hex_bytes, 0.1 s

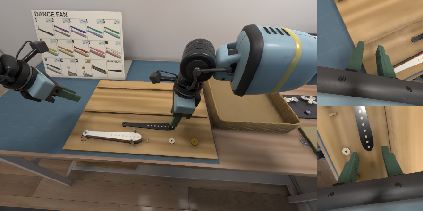R 51 358 259, -15 99 2, 7 -1 100, 42. L -279 309 309, 32 86 39, 78 0 -63, 24. Base. Camera 432, 0 76 65, 100 0 0

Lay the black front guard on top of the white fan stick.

8008008008008008009D1800800800800800800C857FA8B0800
